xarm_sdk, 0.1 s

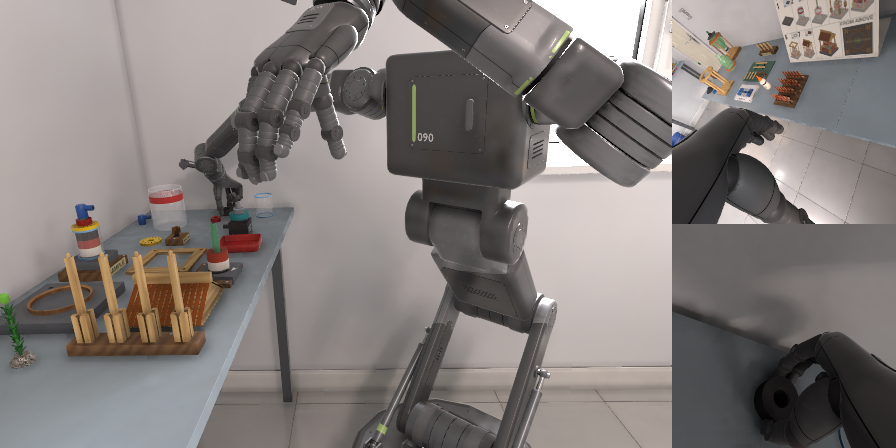R 21 -839 17, 0 -1 -100, -93 -37 0, 43, tips 14 12 125, 24 69 126, 7 70 126, -10 40 66, -21 39 59. L 549 91 352, 0 0 -100, -100 0 0, 96, tips 15 12 123, 21 -106 124, 4 -106 125, -13 -107 122, -28 -104 102. Base. Camera 837 397 419, -71 -64 -31, -66 75 -3
right.set_servo_cartesian([20.8, -839.3, 16.8, 179.9, -0.4, -68.0])
right.set_gripper_position(378)
right.move_thumb(14.5, 11.9, 124.7)
right.move_index(24.1, 68.9, 125.9)
right.move_middle(6.6, 70.3, 125.5)
right.move_ring(-9.8, 40.1, 66.0)
right.move_little(-21.0, 38.9, 59.4)
left.set_servo_cartesian([549.3, 90.9, 352.1, 179.9, 0.0, -90.0])
left.set_gripper_position(850)
left.move_thumb(15.1, 12.0, 123.1)
left.move_index(21.1, -105.7, 124.2)
left.move_middle(4.0, -106.2, 125.3)
left.move_ring(-12.5, -106.9, 121.5)
left.move_little(-28.1, -104.4, 102.2)
base.move(0.0, 0.0, 0.0)

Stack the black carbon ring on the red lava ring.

right.set_servo_cartesian([20.9, -839.3, 16.8, 179.9, -0.4, -68.0])
right.set_gripper_position(236)
right.move_thumb(15.5, 20.9, 123.8)
right.move_index(23.1, 66.9, 124.9)
right.move_middle(6.6, 66.3, 124.5)
right.move_ring(-9.8, 40.1, 65.0)
right.move_little(-21.0, 39.0, 59.0)
left.set_servo_cartesian([549.2, 90.8, 352.2, 179.8, 0.0, -90.0])
base.move(-0.1, 0.1, 0.0)
